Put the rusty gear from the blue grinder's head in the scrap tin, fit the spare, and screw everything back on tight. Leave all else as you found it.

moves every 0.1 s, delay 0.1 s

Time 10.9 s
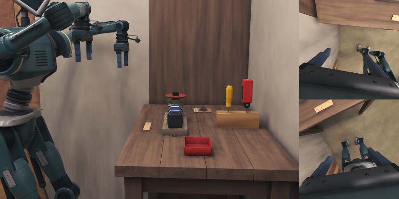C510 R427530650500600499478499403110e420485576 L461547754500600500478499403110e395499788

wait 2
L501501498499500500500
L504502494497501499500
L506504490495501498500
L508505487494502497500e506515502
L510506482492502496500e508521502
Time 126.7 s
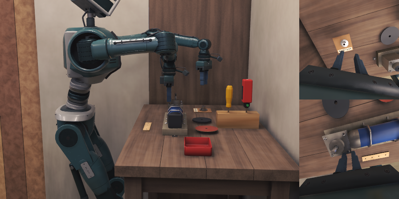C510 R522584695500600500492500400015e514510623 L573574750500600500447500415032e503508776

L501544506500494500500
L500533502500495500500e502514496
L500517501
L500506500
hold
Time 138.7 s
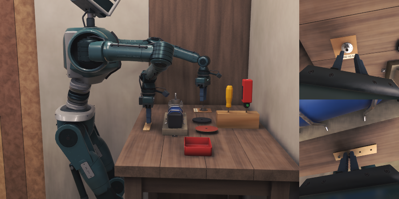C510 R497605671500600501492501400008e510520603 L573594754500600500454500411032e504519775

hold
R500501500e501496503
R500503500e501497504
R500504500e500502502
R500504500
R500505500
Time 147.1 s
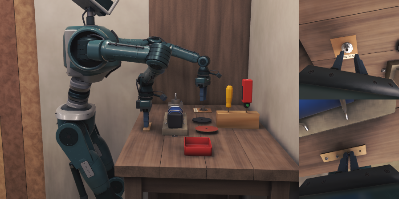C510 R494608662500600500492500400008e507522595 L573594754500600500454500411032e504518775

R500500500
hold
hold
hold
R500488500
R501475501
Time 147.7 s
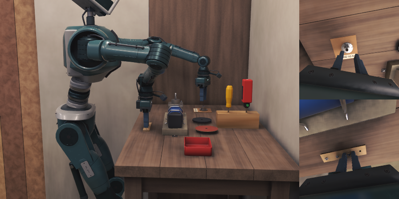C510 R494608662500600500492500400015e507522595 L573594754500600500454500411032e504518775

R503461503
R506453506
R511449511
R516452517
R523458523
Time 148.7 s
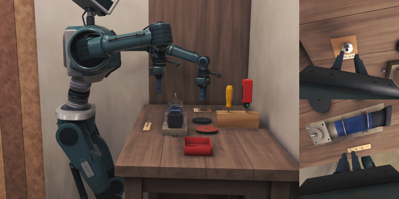C510 R511570680500600500492500400015e510502606 L573594754500600500454500411032e504518775

R539494538
R539497538
R539502538
R537508536
R528524527
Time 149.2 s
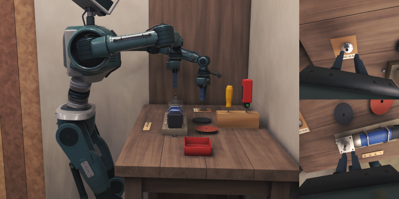C510 R532567699499600500492500400015e513504627 L573594754500600500454500411032e504518775

R517539516
R508541506
R503533501
R501518499500501499500
hold
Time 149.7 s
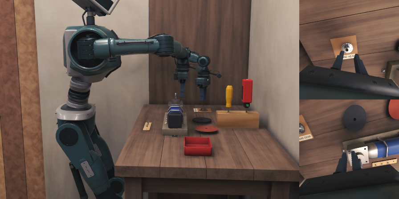C510 R540583707499600500492500400015e513514639 L573594754500600500454500411032e504518775

R499501500500500499500
hold
hold
R501503500
R501507500
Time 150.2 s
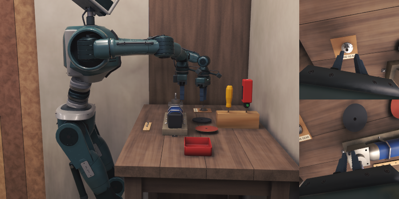C510 R540584707500600500492500400015e513515638 L573594754500600500454500411032e504518775

R500508500
R500507500
hold
hold
hold
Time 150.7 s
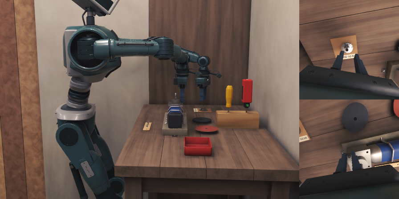C510 R540587707501600500491500400015e513516639 L573594754500600500454500411032e504518775

R500500500500500500492
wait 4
R500500500500500500497
hold
hold
R499487500
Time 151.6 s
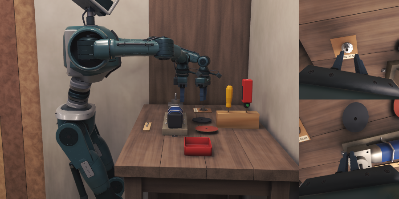C510 R540587707501600500491500400008e513516639 L573594754500600500454500411032e504518775

R499473500
R499457499
R496452495
R484462480
R472478465
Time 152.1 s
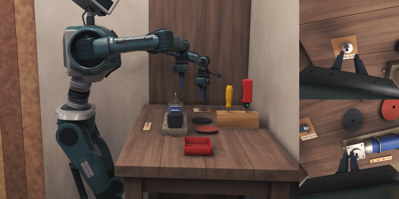C510 R538570706501600500491500400008e513508636 L573594754500600500454500411032e504518775

R465491456
R464499455
R463504455
R463507455
R464512456
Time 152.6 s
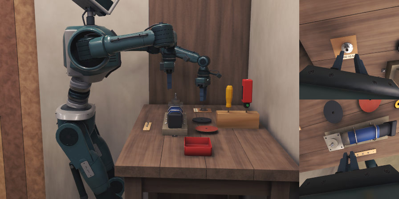C510 R520567683501600501491501400008e511502612 L573594754500600500454500411032e504518775

R465517457
R466523459
R468528461
R472536466
R476543471
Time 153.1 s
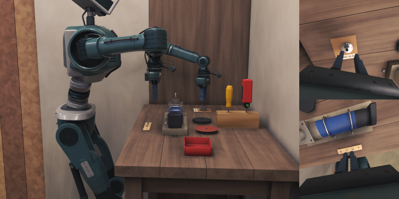C510 R503578662501600501491501400008e504507590 L573594754500600500454500411032e504518775

R482549479e492524485
R488551485
R494545492
R498534497
R499519499
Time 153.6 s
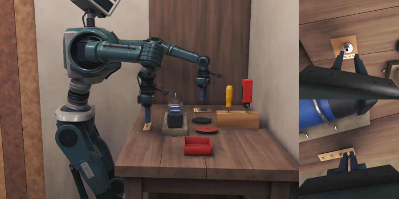C510 R496602653500600500491500400008e500520583 L573594754500600500454500411032e504519775

R500507500
hold
hold
R500501500
R500502500
R500504500
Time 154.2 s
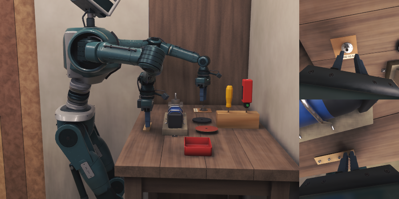C510 R496605653501600500492500400008e500523583 L573594754500600500454500411032e504519775

R500505500
R500505500
R500504500
R500503500
hold
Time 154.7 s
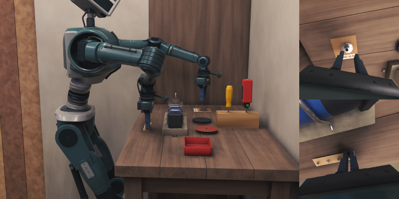C510 R496608653501600500492500400008e500524584 L573594754500600500454500411032e504519775

hold
R500501500500500501507
hold
R500501500500500500500
hold
hold
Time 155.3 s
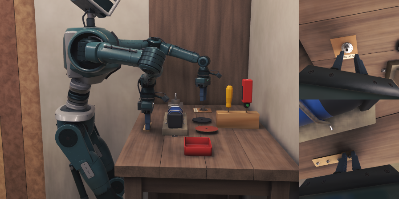C510 R496608653500600500492500400015e500525584 L573594754500600500454500411032e504519775

hold
R500487501
R500473501500500500540
R503458504
R506450508e501470502
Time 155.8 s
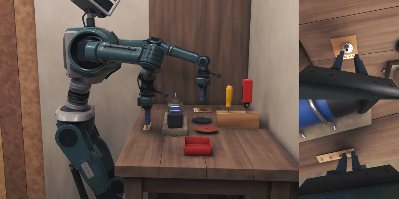C510 R496601654500600500491500400019e500522583 L573594754500600500454500411032e504519775

R512448516e506466511
R516452523e509470517
R522459530
R526466535
R530473540
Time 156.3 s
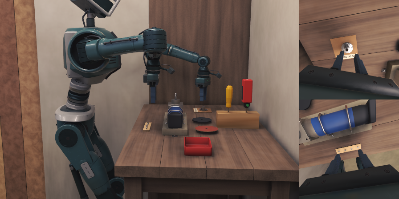C510 R504576665500600500491500400055e503507589 L573594754500600500454500411032e504519775

R532481543
R534487545
R534492546
R534497546
R532500544
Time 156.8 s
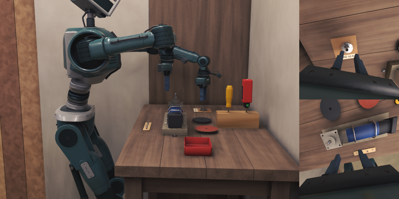C510 R519568685500600500491500400055e511504611 L573594754500600500454500411032e504519775

R526506535
R519511524
R511509512
hold
hold
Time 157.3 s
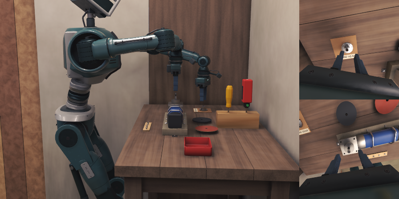C510 R531571701500600500491500400055e513508629 L573594754500600500454500411032e504519775

hold
R500512500
R500525500
R500534499e501513501
R500533499500499500500
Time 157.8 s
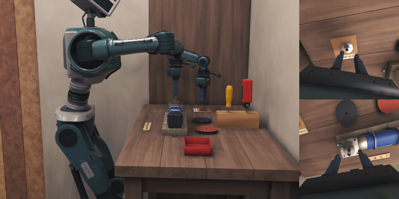C510 R531577701500600500492500400055e514510629 L573594754500600500454500411032e504519775

R500526500
R500516501
R500507500
hold
hold
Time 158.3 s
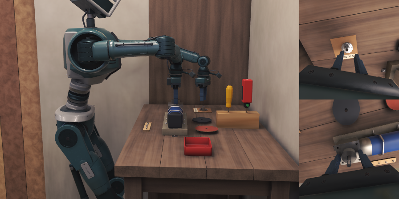C510 R531587701500600500492500400055e514515630 L573594754500600500454500411032e504519775

R500500500500500500460
R500500500500500500460
R500500500500500500460
R500500500500500500460
R500500499500500500490
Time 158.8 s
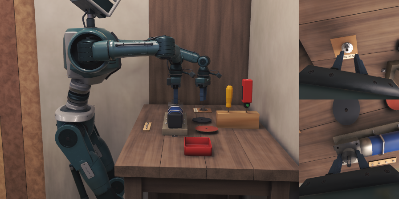C510 R531587701500600500492500400041e514515630 L573594754500600500454500411032e504519775

R500500499500500500490
R500500499500500500490
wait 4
R500495499
R500489499
R500483499
R500479500
R500471500
R500468500
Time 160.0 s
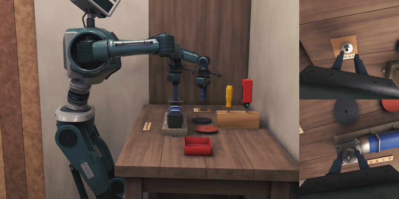C510 R531581701500600500492500400041e514513629 L573594754500600500454500411032e504519775

R500473500
R500480500
R500488500
R500495500
hold
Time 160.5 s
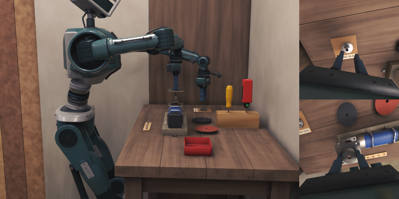C510 R531570701500600500492500400041e513506628 L573594754500600500454500411032e504519775

hold
R488500500
R475500500
R461500500
R453503500
R452514501
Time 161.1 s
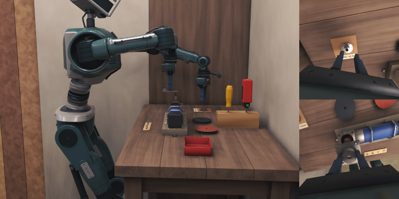C510 R522570701500600500492500400041e513505627 L573594754500600500454500411032e504519775

R457527501
R469540500
R480548500
R488552500
R493552500e501526509
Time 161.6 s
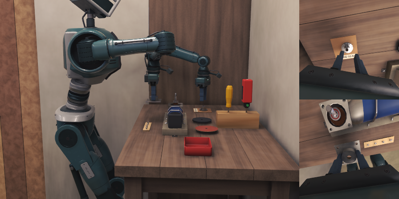C510 R503585701500600500492500400041e514512629 L573594754500600500454500411032e504519775

R497546500
R499536500
R500524500500501500500
R501513500
R500505500
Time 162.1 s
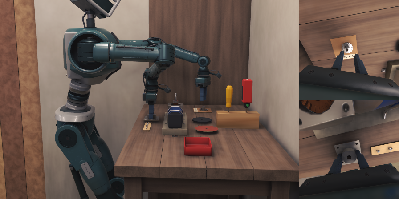C510 R501607701500600500492500400041e514523633 L573594754500600500454500411032e504519775

R500501500
hold
hold
R500501500500500500514
hold
hold
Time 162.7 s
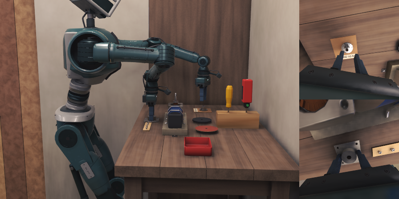C510 R501609701500600500492500400051e514524633 L573594754500600500454500411032e504519775

hold
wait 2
R500489500
R501476500500500500483
R503462500
R505453500
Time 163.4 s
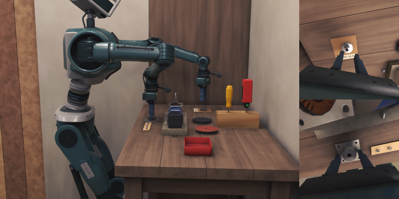C510 R501604701500600500492500400049e514522632 L573594754500600500454500411032e504519775

R511450500
R518452499
R528458499
R537464500
R544474500
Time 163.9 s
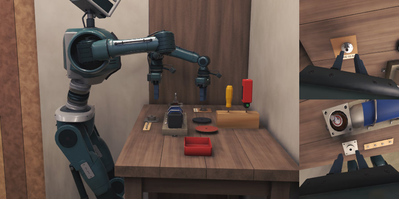C510 R509580701500600500492500400038e514509628 L573594754500600500454500411032e504519775

R547482500
R541491500e500497504
R531496500
R517499500
hold
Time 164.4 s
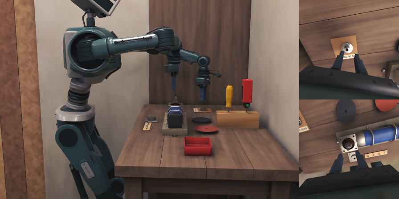C510 R530571701499600500492500400038e513506629 L573594754500600500454500411032e504518775

hold
hold
hold
R501512500
R501523500
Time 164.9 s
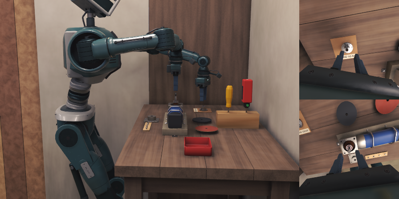C510 R531571701500600500492500400038e513507629 L573594754500600500454500411032e504519775

R500531500500499500500
R500531500
R500525500
R500515500
R500507500
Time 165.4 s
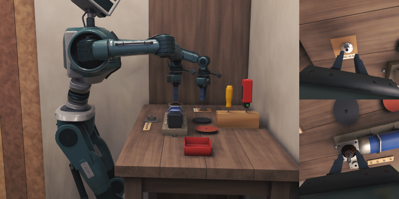C510 R531584701500600500492500400038e514514630 L573594754500600500454500411032e504519775

R500502500
hold
R500499500500500500462
hold
hold
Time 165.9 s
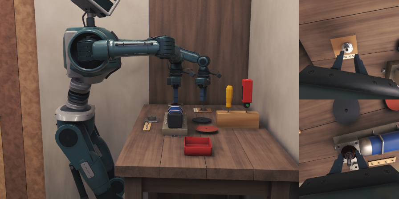C510 R531586701500600500492500400033e514515630 L573594754500600500454500411032e504519775

R500500500
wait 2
R500494500
R500487500
R500477500
R500467500
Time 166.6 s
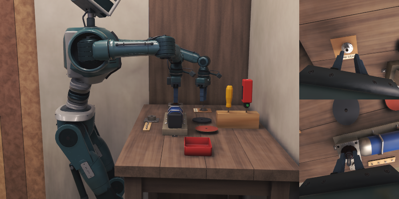C510 R531586701499600500492500400024e514514630 L573595754500600500454500411032e504519775

R500464500
R500470500
R500481500500500500500
hold
hold
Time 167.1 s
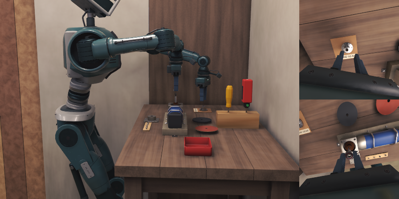C510 R531571701500600500492500400024e513507629 L573594754500600500454500411032e504518775

R500503500
R501503499
R504501489
R509500477
R514501464
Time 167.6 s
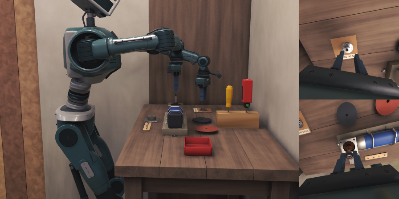C510 R532571700500600500492500400024e513507627 L573594754500600500454500411032e504519775

R518502454
R519503450
R520504449e492499462
R519505450
R520505450
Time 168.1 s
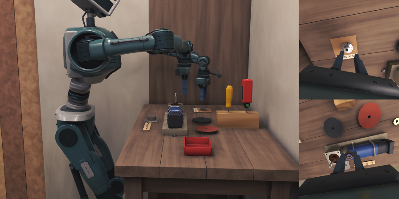C510 R541573677500600500492500400024e511508608 L573594754500600500454500411032e504518775

R520508450
R520510449
R519513450
R519515452
R519518452
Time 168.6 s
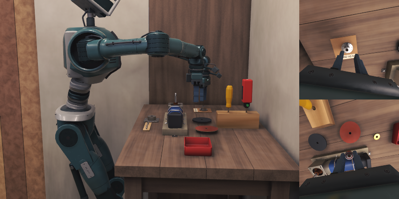C510 R551577651500600501492501400024e505511592 L573594754500600500454500411032e504518775

R518522454
R517528457
R515534462
R512541470e497516497
R509545478
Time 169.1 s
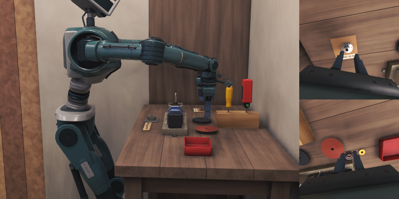C510 R560590627499600501493500400024e501518584 L573594754500600500454500411032e504518775

R505542487
R502535495
R501523500
R501513500
R500505500
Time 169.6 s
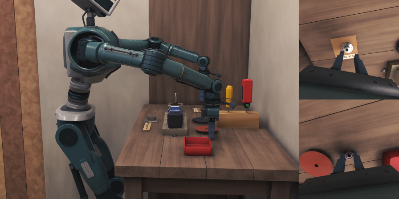C510 R562610621500600500493500400024e502527587 L573594754500600500454500411032e504518775

hold
hold
R500504500500500500514
hold
hold
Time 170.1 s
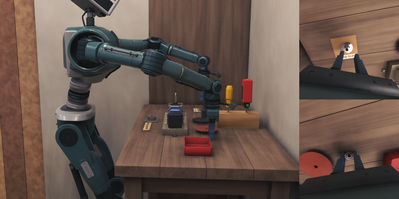C510 R563610621500600500493500400029e502527587 L573594754500600500454500411032e504518775

hold
hold
hold
R499489497
R499475498500501500494
R498457505500503500500
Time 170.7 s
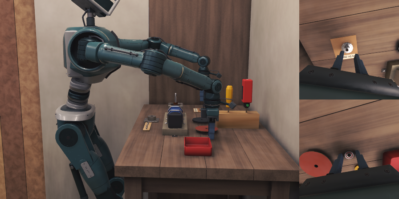C510 R562609621500600500492500400038e502527586 L573594754500600500454500411032e504518775

R495449512500505500500
R492448522500506500500
R489453529500506500500e503475504
R485459538500506501500
R483466543500506501500
